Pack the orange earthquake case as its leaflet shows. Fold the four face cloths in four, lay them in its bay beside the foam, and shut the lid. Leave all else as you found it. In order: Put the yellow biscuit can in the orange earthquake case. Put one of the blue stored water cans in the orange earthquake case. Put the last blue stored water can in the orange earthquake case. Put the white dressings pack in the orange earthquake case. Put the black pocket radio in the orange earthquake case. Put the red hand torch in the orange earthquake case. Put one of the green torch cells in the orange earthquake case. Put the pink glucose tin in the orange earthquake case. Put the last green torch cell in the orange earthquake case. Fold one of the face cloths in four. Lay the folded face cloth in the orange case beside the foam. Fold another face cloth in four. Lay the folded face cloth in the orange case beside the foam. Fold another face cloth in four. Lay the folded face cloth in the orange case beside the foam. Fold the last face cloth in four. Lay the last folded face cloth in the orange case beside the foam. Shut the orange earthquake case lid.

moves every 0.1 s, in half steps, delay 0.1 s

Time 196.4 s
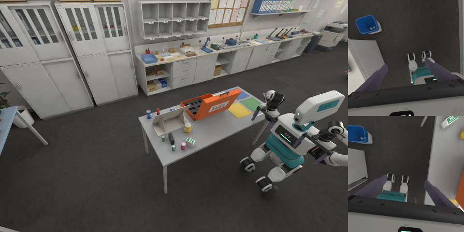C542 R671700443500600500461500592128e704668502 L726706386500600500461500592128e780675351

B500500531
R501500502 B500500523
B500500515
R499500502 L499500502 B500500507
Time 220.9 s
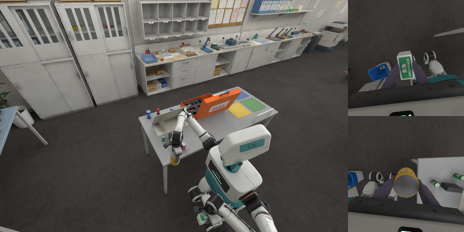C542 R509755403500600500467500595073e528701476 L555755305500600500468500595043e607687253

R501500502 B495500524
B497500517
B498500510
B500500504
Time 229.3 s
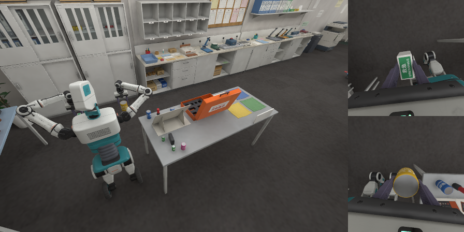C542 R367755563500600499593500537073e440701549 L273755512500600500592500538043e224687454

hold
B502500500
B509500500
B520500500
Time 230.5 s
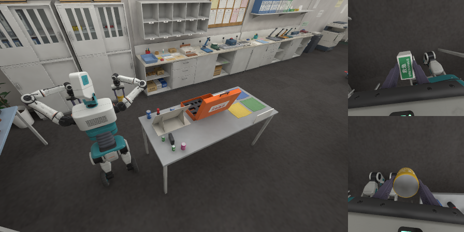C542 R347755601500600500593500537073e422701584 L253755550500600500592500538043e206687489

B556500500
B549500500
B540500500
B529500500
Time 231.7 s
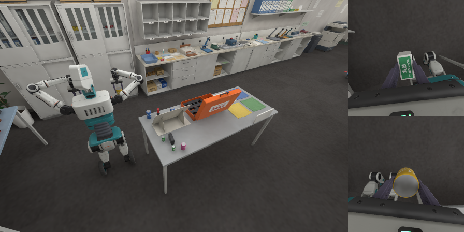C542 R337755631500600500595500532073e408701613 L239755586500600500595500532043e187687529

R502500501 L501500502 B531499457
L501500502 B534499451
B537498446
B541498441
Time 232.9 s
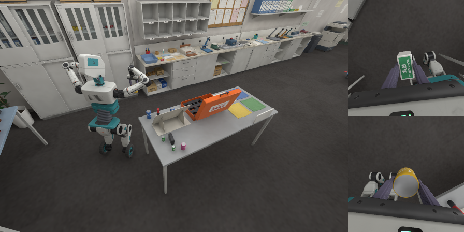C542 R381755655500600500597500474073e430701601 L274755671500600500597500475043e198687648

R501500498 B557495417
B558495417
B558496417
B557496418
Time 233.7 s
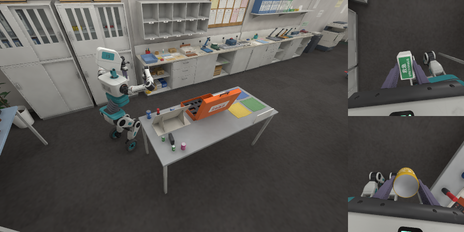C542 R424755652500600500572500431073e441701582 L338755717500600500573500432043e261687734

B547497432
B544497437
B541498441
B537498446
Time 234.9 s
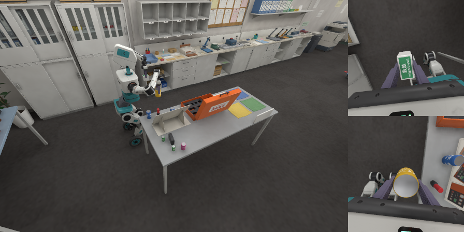C542 R455755635500600500539500408073e442701562 L403755729500600500539500408043e344687777

B505500499
B512500500
B520500500
B527500500
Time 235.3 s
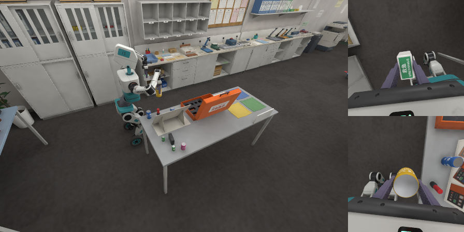C542 R458755636500600500538500408073e444701563 L406755730500600500539500408043e347687778

B535500500
B542500500
B548500500
B553500501
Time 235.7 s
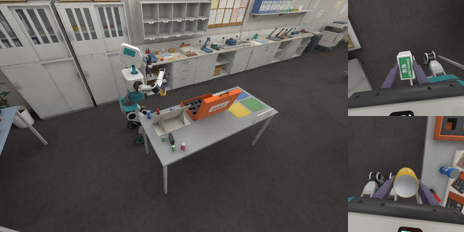C542 R472755644500600500538500408073e457701570 L420755738500600500539500408043e360687785

B557500501
B561500500
B565500500
B568500500
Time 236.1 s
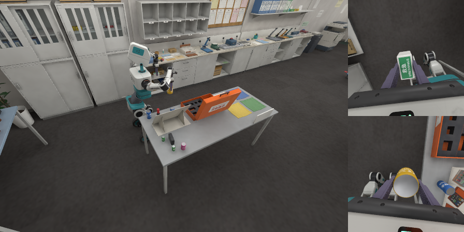C542 R495755657500600500538500408073e479701582 L443755751500600500539500408043e382687797

B570500500
B571500500
B570500500
B569500500
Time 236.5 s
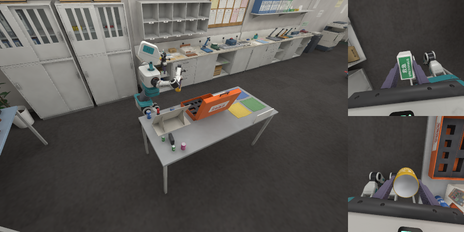C542 R522755672500600500538500408073e506701597 L470755766500600500539500408043e409687812

B568500500
B566500501
B562500501
B557500500
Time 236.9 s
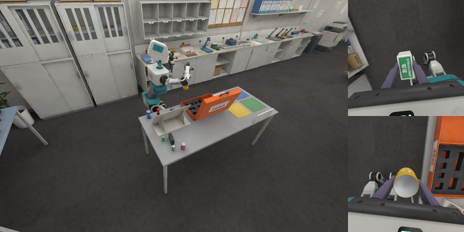C542 R549755686499600500539500408073e533701612 L496755780500600500539500408043e435687826

B553500500
B548500500
B541500500
B534500500
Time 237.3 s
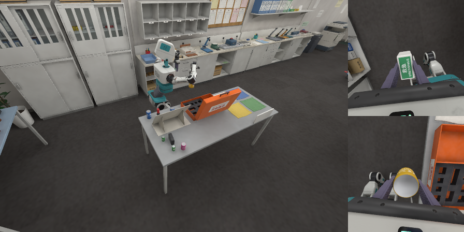C542 R568755697499600500539500408073e553701623 L516755791500600500539500408043e456687838

B527500500
B520500500
B513500500
hold
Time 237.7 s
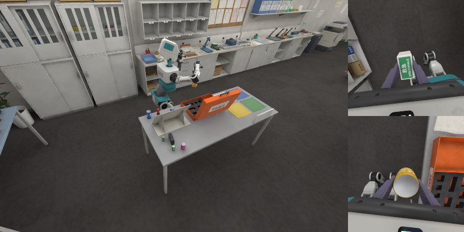C542 R578755702499600500539500408073e564701629 L525755796500600500539500408043e467687844

B502500497
B502500491
B505500483
B508500476
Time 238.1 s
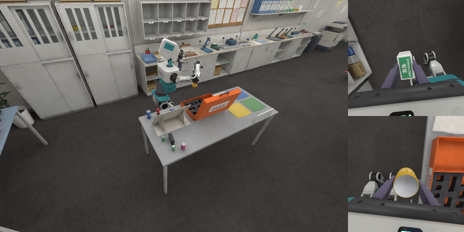C542 R578755701500600500537500407073e565701629 L528755796500600500537500407043e469687845

B510500470
L502500499 B512500464
B513500458
B515499452
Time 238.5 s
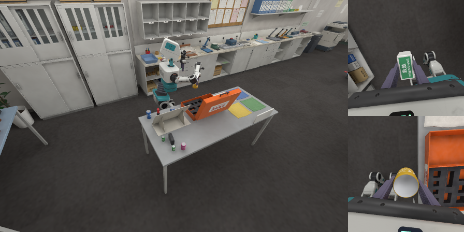C542 R580755693500600500528500404073e560701623 L539755792500600500528500404043e484687847

R499500498 B517499447
B518499442
B520499437
L499498498 B521499433
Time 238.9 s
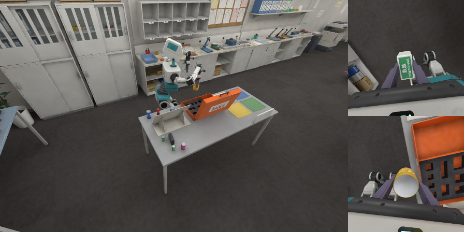C542 R580755678500600500511500401073e549701613 L556755783500600500512500401043e510687846

B522499429
B523498425
R499498498 L500500500 B524498422
B525498420
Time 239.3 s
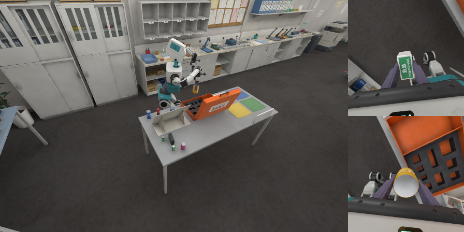C542 R576755660500600500489500401073e532701603 L576755767500600500489500401043e544687839

B526498419
B526498418
B526498417
B526498416
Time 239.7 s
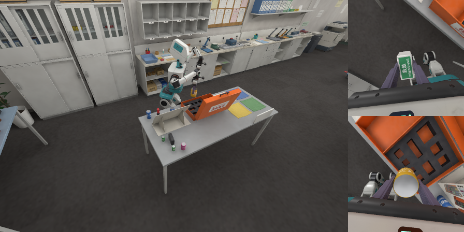C542 R567755640500600500464500407073e511701596 L594755744500600500465500406043e581687822

B526498416
B526498418
B525498420
B524498421
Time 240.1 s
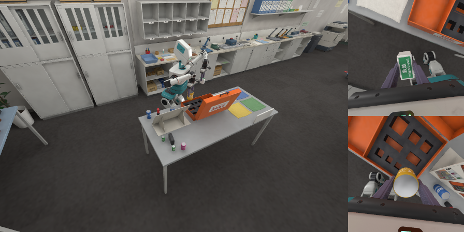C542 R554755623500600500442500419073e488701595 L606755717500600500442500418043e613687795

B524498424
B523499427
B521499431
B520499435
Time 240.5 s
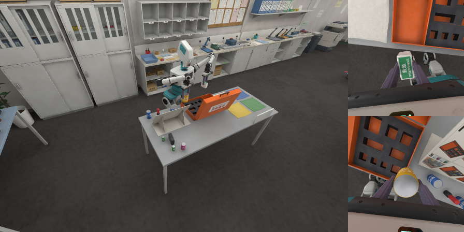C542 R538755611500600500425500434073e467702599 L610755690500600500425500434043e635687764

B519499439
B518499444
B516499450
B514499455
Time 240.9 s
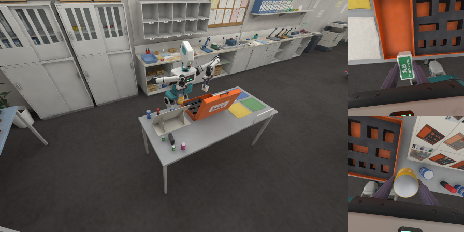C542 R524755604500600500414500449073e451701606 L609755669500600500414500448043e648687737

R502498501 B512500461
L501500502 B510500467
B508500474
B506500481
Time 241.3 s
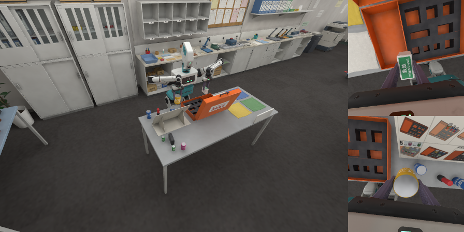C542 R515755602500600500409500459073e442701612 L607755657500600500409500458043e653687718

B504500487
L501498502 B502500494
hold
hold
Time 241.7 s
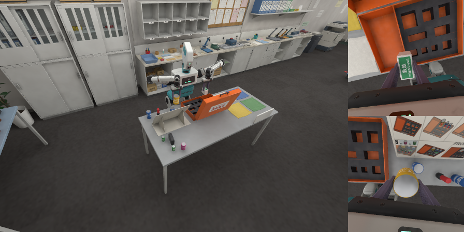C542 R512755601500600500408500462073e439701614 L606755653500600500408500461043e654687711

hold
hold
R521500502 L503500503500502500500
R545502504500498500500 L509500508500504500500
R566502504 L514502513500508500500
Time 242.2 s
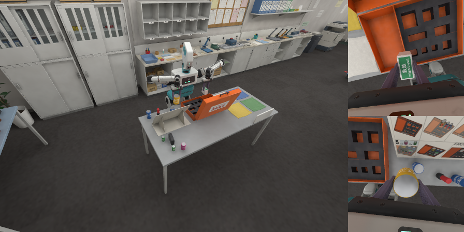C542 R514755601500600500408500462073e441700613 L606755654500600500408500462043e655688712

R581504506500498500500 L516502514500508500500
R588504508e578458482 L517502516500508500500
R588504508499498498500e579462486 L517502516500510500500
R587502506499496498500e580470488 L517500516500510500500
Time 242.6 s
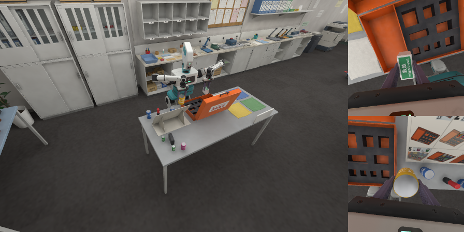C542 R530756602499600501408499460073e456691609 L610755656500600500406500467043e657690715

R589504506e582478489 L516502514500510500500
R589504506499498498500e583484491 L517502516500510500500
R587502506499498498500e584488495 L517502516502508499500
R587502506499496498500e582492497 L517500516502508499500
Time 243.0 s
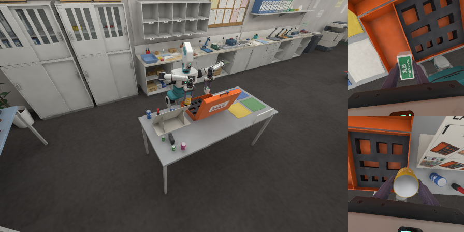C542 R550757603499600500409499458073e475686606 L613756660499600500403499475043e660693720

R587504506e584496501 L519502515500510500500
R587504506499498498500e585500505 L519502515500510500500
R587504506499498498500e583504507 L517502516500510500500
R587508506499496498500e584510509 L515502515499508498500
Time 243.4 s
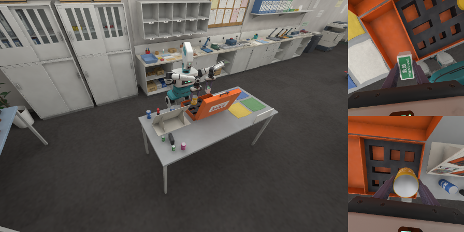C542 R569758605499600501410500457073e494685606 L618756663500600500402500481043e661697724

R587514504e583516514 L517502516499508498500
R585520505498498499500 L517500516500510500500
R585522505498498499500 L517500516500510500500
R584524503499498498500 L517502516502510499500
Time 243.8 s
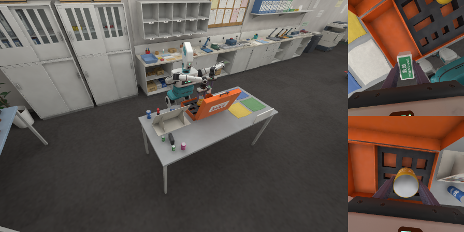C542 R588761606499600500411500455073e513689608 L621757667500600500401500488043e663700728

R582526504499496498500 L517502516502508499500
R578528503 L516502514500508500500
R570532503 L516502514500510500500
R548544501 L516502514500510500500
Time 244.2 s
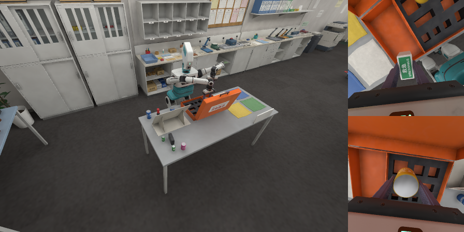C542 R606767607499600501412500453073e532698614 L625757670500600500400500495043e664704732

R525554499 L514500513500508500500
R508550498499498498500 L511500509
R501538498e501510496 L508500506500504500500
R498520499500500500500 L504500505
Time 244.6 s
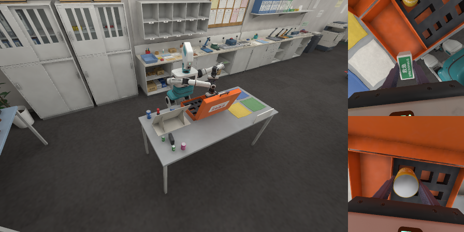C542 R613778607500600500412500452073e538705615 L628757672500600500400500501043e665707736

hold
hold
hold
R501504498
